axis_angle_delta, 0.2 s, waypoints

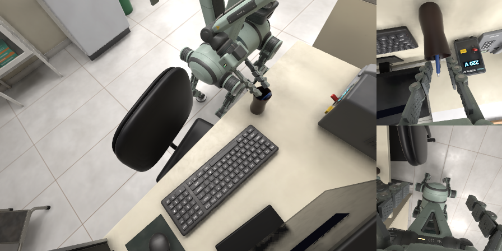R 481 27 373, 0 0 -100, 0 -100 0, 116. L 369 416 138, -3 86 -51, -100 -3 0, 32. Camera 765 576 707, -21 -39 -90, -70 70 -14

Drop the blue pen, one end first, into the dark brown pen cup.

left gripper: 3.9
